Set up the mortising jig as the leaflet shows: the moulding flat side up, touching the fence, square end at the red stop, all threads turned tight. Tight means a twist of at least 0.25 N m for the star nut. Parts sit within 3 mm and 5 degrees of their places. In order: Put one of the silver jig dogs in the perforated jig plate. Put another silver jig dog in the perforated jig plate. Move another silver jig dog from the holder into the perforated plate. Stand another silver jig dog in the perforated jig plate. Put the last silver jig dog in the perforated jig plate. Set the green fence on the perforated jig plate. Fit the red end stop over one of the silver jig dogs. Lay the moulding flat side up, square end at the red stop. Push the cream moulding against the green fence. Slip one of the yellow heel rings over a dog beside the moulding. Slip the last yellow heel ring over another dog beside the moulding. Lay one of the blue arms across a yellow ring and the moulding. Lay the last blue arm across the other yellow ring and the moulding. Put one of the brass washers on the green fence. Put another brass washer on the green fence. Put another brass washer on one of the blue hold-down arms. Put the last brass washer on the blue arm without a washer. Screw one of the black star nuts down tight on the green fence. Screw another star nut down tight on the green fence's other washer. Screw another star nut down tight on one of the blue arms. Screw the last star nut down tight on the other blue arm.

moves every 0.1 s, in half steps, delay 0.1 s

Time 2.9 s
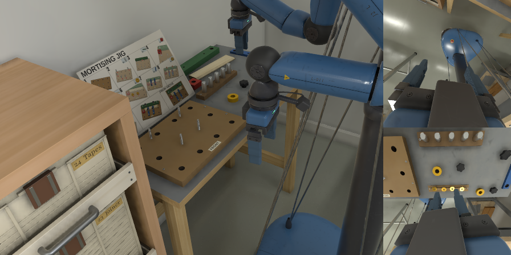C536 R532651574500600500547500588034e587614520 L529650426500600500547500588094e600587389

hold
hold
B501499501
B505495511
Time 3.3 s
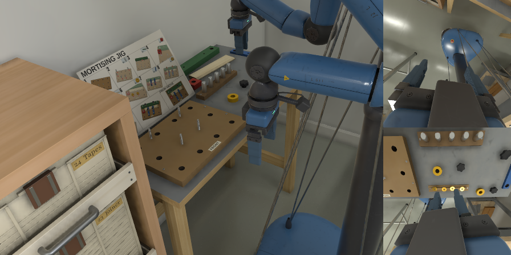C536 R532651574500600500547500588034e587614520 L529650426500600500547500588094e599587389

B512488527
B521481543
B528476555
B532473562
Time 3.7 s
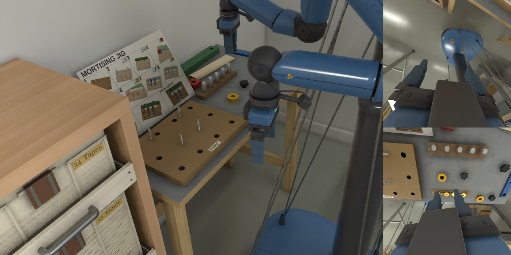C536 R519650576500600501539500592034e580614526 L530650428500600500539500592094e602587396

B532472565
B530473561
B526477553
B519483540
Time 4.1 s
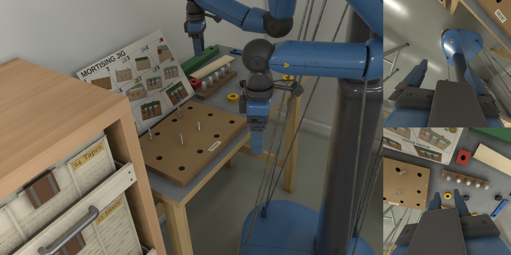C536 R489652580500600500521500598034e560614541 L528650437500600500521500598094e606587418

B511491524
hold
hold
hold
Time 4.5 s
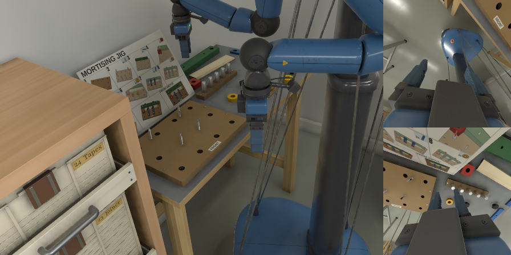C536 R480651578500600500515500599034e550614546 L527650438500600500515500599094e607587427

hold
hold
hold
hold
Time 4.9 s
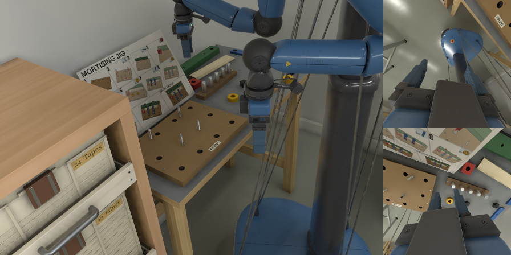C536 R481651578500600500515500599034e551614545 L528650437500600500515500599094e607587426

hold
hold
hold
R502502499 L502502499
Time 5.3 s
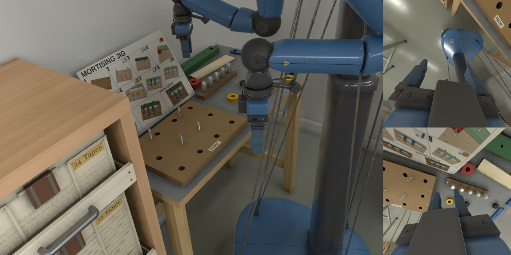C536 R481651578500600500515500599034e550614546 L528650437500600500515500599094e607587426

R500512500e500512500 L500512500e500512500
R498528501e500530500 L498528501e500530500
R498542501e500540500 L498542501e500542500
R498552501e502542499 L500550500e500542500
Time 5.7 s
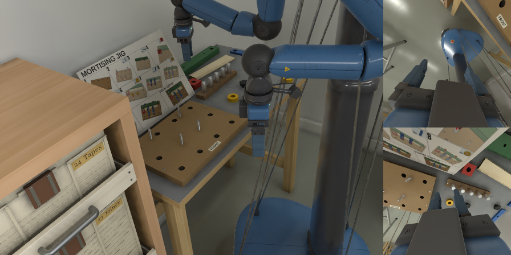C536 R481656578500600500515500599034e551617545 L528655437500600500515500599094e607590426

R500548500e502542499 L500548500e500542500
R502542499e502542499 L502542499e500542500
R502540499e500542500 L500542500e500542500
R500540500e500540500 L500540500e500542500
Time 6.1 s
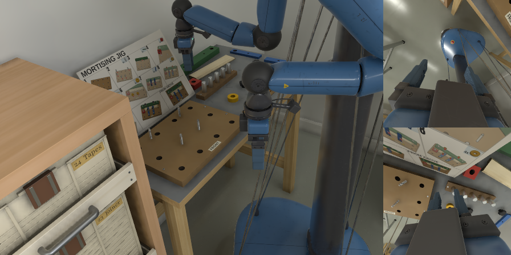C536 R481666578500600500515500599034e551626545 L528665437500600500515500599094e607600426

R498536501e498540501 L500536500e500540500
R500526500e497540502 L500528500e502538499
R500512500e498526501 Le502524499
hold
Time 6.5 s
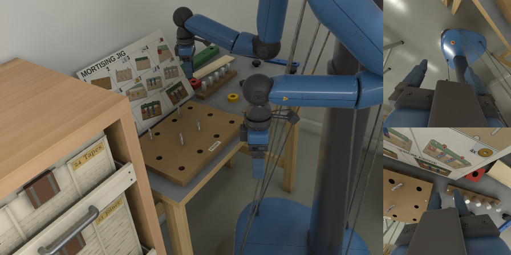C536 R481673578500600500515500599034e551635545 L528673437500600500515500599094e607608426

hold
hold
hold
R510512501500494500500
R524522505500486500500
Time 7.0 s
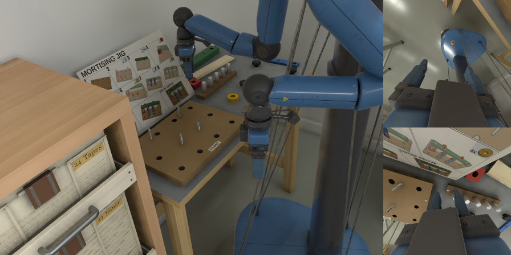C536 R481673578500600500515500599034e550636546 L528672437500600500515500599094e607609426

R544526512500474500500
R559526515500466500500
R548522512500470500500
R530518508500482500500
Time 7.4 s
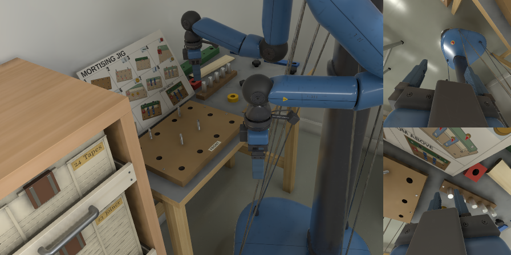C536 R489678580500600500497500600034e558637542 L528672437500600500515500599094e607609426

R514512504502492499500
hold
hold
hold
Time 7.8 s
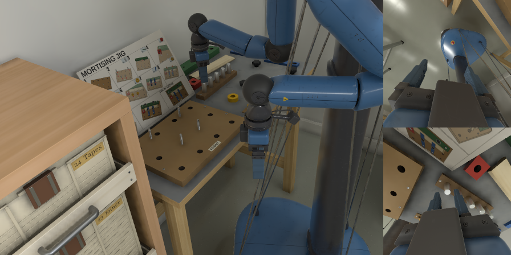C536 R493681581500600500488500599034e561637540 L528672437500600500515500599094e607609426

R500512500
R500528500
R500540500
R500546500
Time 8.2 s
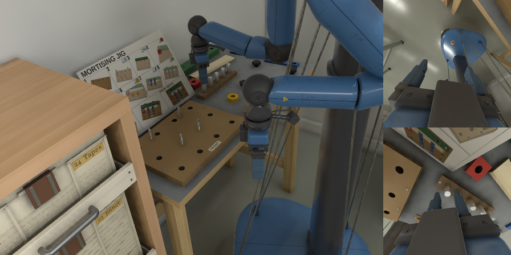C536 R493684581500600500488500599034e561637540 L528672437500600500515500599094e607609426

R500536500
R500520500
R500508500
hold
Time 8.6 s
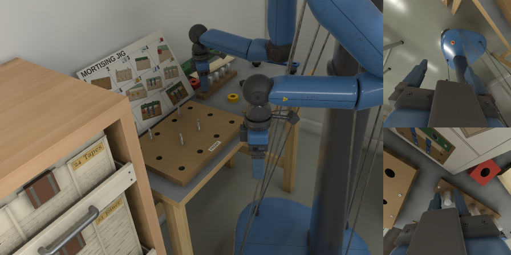C536 R493692581501600500488500599034e562637540 L528672437500600500515500599094e607609426

hold
R498500501500500500476
hold
hold
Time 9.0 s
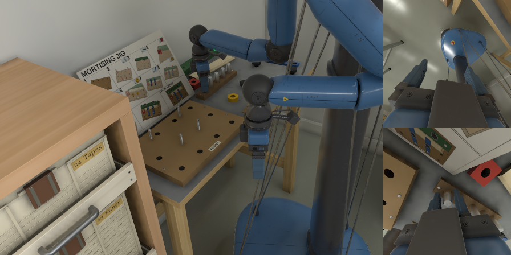C536 R493692581500600500488500599034e561637540 L528672437500600500515500599094e607609426

hold
hold
hold
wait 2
R500492500
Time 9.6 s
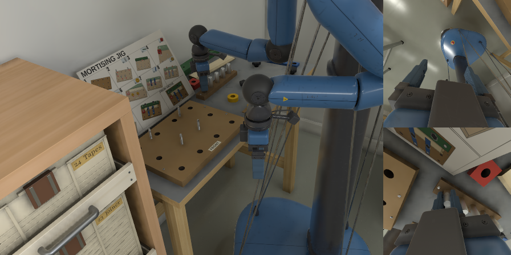C536 R493692581500600500488500599019e561637540 L528672437500600500515500599094e607609426

R500482500
R500474500
R500470500
R497468495
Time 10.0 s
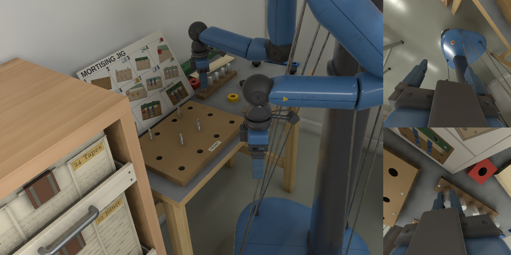C536 R493688581500600500488500599019e561637540 L528672437500600500515500599094e607609426

R491466484
R477466463500504500500
R459466440498506501500
R442466418498508501500
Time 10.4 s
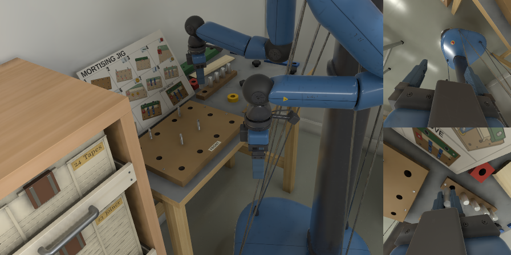C536 R489681575500600501490499600019e560637541 L528672437500600500515500599094e607609426

R433468402499508498500
R429470395499508498500
R427470392498508501500
R427472392498510501500
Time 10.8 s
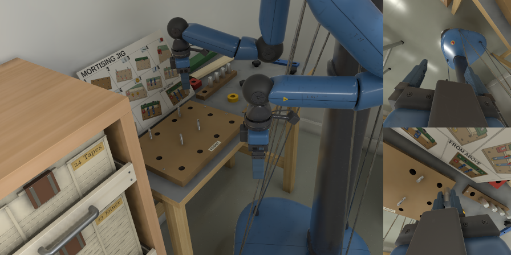C536 R475674554501600501496499600019e552636543 L528672437500600500515500599094e607609426

R428476394498510501500
R426480395498508501500
R425484393498508501500
R427490392498508501500
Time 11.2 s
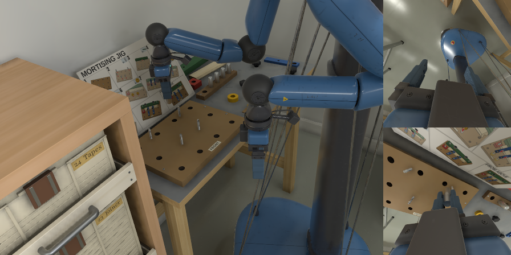C536 R459669531501600501503499600019e537634540 L528672437500600500515500599094e607609426

R427498392498508501500
R428510394498510501500
R430522397498510501500
R438538411498508501500
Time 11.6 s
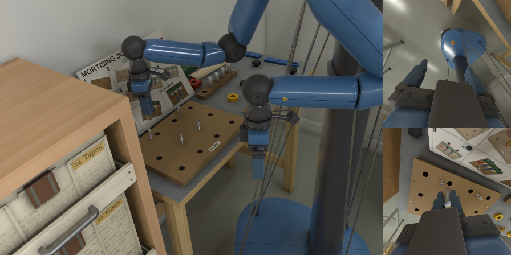C536 R443670508501600501510499600019e520628531 L528672437500600500515500599094e607609426

R450550427498506501500
R468556456498504501500
R484552479
R494538494
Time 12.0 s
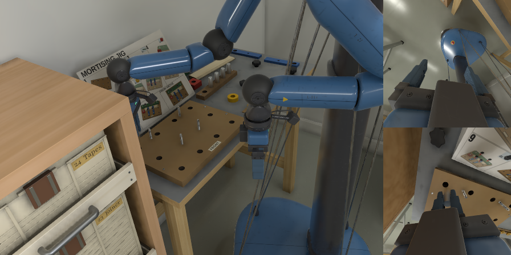C536 R434681494501600500514500599019e509620523 L528672437500600500515500599094e607609426

R500520500
R501510502
hold
hold
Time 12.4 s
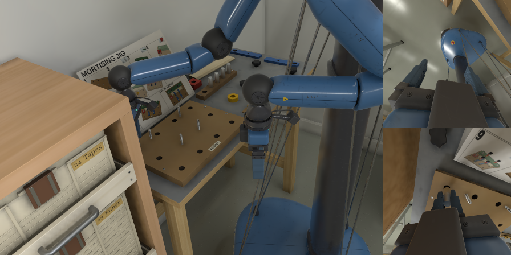C536 R434685494500600500514500599019e508619523 L528672437500600500515500599094e607609426

hold
R500502500
R500506500
R502508499
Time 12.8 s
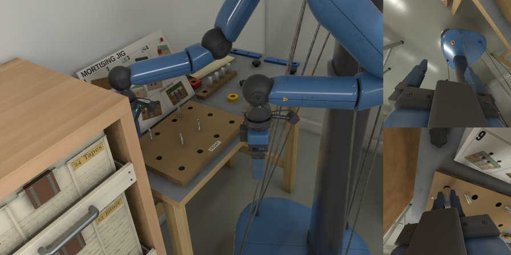C536 R434685494500600500514500599019e508619523 L528672437500600500515500599094e607609426

R502510499
R500510500
R500508500
R500508500
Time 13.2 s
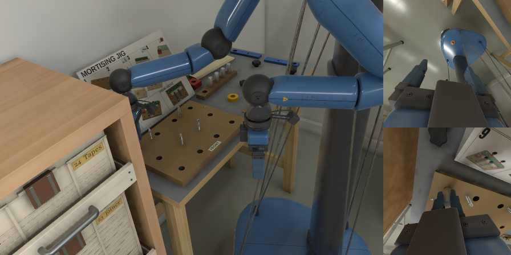C536 R434687494500600500514500599019e508619522 L528672437500600500515500599094e607609426

R500510500
R500510500
R500508500
R500508500
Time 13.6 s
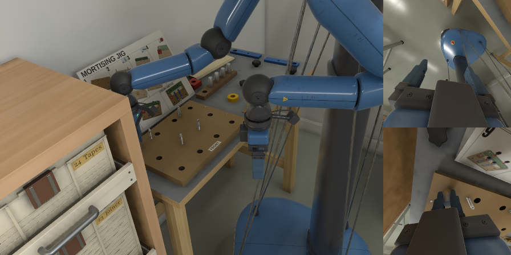C536 R434690494501600500514500599019e507618522 L528672437500600500515500599094e607609426

R500510500
R500508500501500502511
R500504500
R500502500
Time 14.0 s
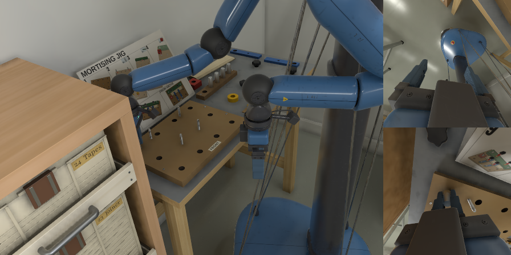C536 R434692494500600500514500599019e507618522 L528672437500600500515500599094e607609426

hold
hold
hold
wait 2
R500484500
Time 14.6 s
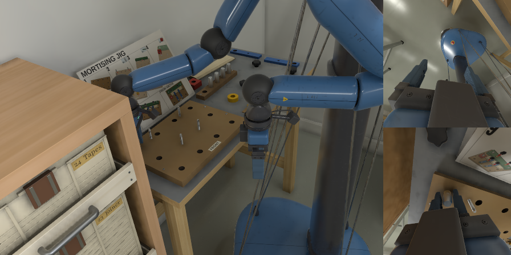C536 R434692494500600500514500599030e507618522 L528672437500600500515500599094e607609426

R500468500
R500458500
R503458501500500500504
R505462504
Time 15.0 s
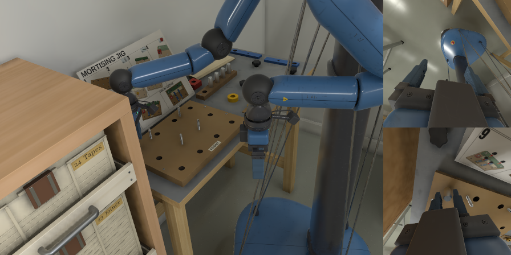C536 R434686494500600500514500599030e508619522 L528672437500600500515500599094e607609426

R510470513499498498500
R523478537499496498500
R539484561500494500500
R555488581500494500500
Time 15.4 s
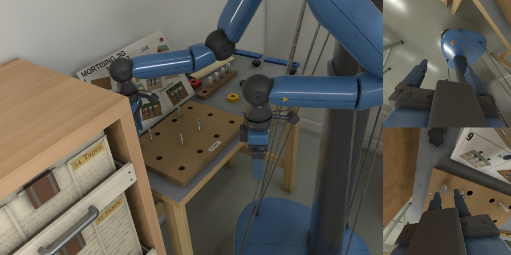C536 R436679498500600500512500599034e512622525 L528672437500600500515500599094e607609426

R566492596500494500500
R573496604502492499500
R573500604502492499500
R571502605502492499500
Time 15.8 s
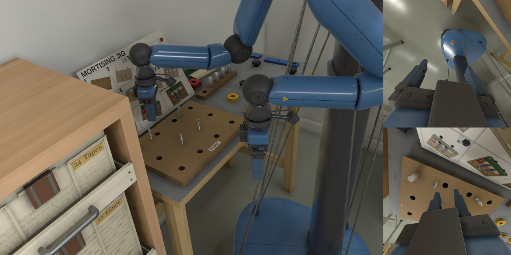C536 R450677517500600500507500600034e527631535 L528672437500600500515500599094e607609427

R571502605502492499500
R573504604500494500500
R573506604500494500500
R571506605502492499500
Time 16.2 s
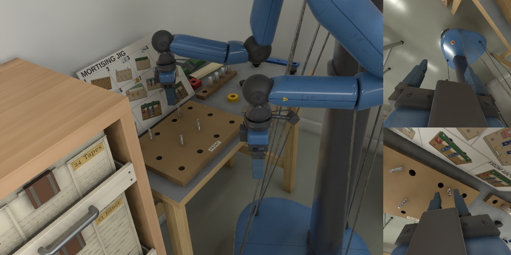C536 R466677540499600499501501600034e544636542 L528672437500600500515500599094e607609427

R571506605502492499500
R571506605502492499500
R571508605502492499500
R571508605502492499500
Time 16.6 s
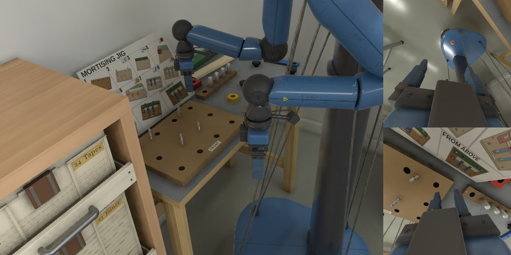C536 R481678562499600499495501600034e557637542 L528672437500600500515500599094e607609427

R570508603502494499500
R560506590502494499500
R548506572502494499500
R528506546503496498500 L500500500
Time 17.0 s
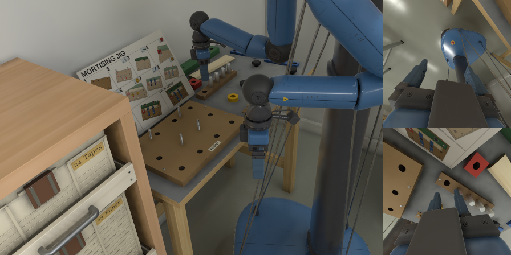C536 R496680584499600499490501600034e561637540 L528672437500600500515500599094e607609427

R514504524
R506502510502498499500
hold
hold
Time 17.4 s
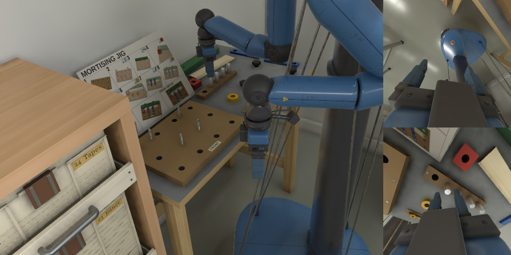C536 R500681590500600500488500599034e561637540 L528672437500600500515500599094e607609426

R498512501
R499528503
R500542500
R500548500
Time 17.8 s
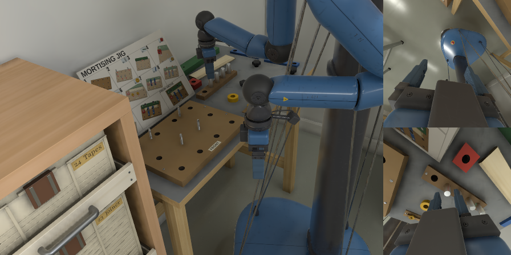C536 R500684590500600500488500599034e561637540 L528672437500600500515500599094e607609426

R500538500
R500522500
R500508500
hold
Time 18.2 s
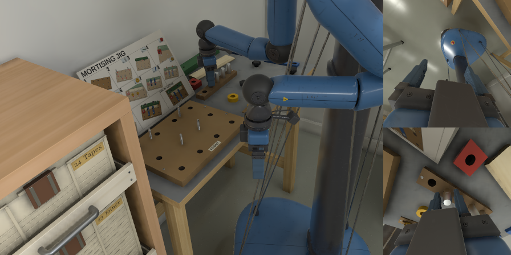C536 R500692590500600500488500599034e561637539 L528672437500600500515500599094e607609426

hold
R500500500500500500476
hold
R500502500
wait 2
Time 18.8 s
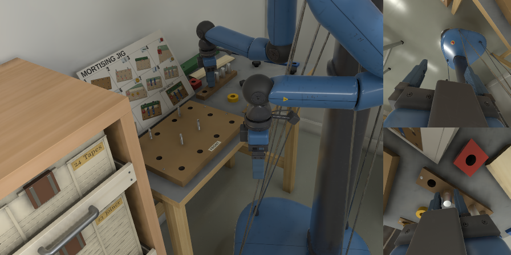C536 R500692590500600500488500599025e561637539 L528672437500600500515500599094e607609426

hold
hold
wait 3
R500490500
R500480500
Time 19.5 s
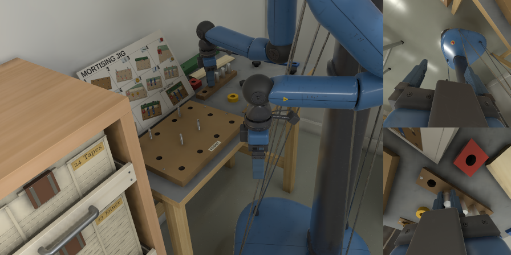C536 R500692590500600500488500599019e561637539 L528672437500600500515500599094e607609426

R500474500
R499470498
R497472495
R494474485500502500500
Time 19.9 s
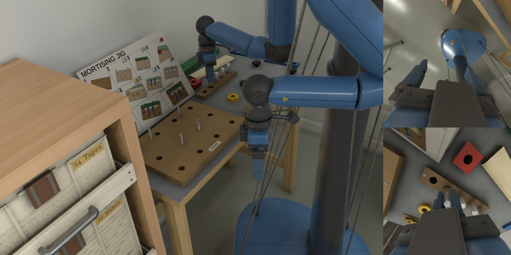C536 R500686590500600500488500599019e561637539 L528672437500600500515500599094e607609426

R483476459500504500500
R470480432500506500500
R460482405500506500500
R453484389498508501500
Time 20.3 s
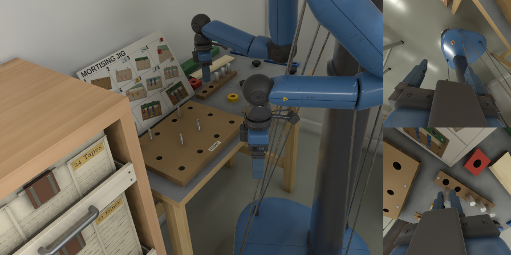C536 R495682579500600501491499600019e563636539 L528672437500600500515500599094e607609426

R451486381498508501500
R448486380498508501500
R448490380498508501500
R448492380497508499500
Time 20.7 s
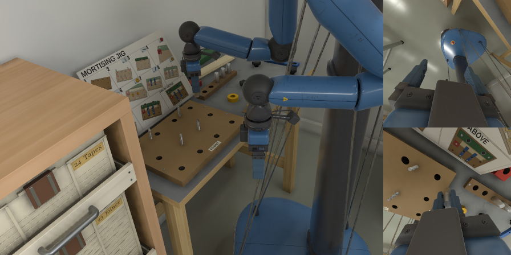C536 R484678553500600501497499600019e563637541 L528672437500600500515500599094e607609426

R448496380497508499500
R447498378498508501500
R447502378498506501500
R450506379498506501500
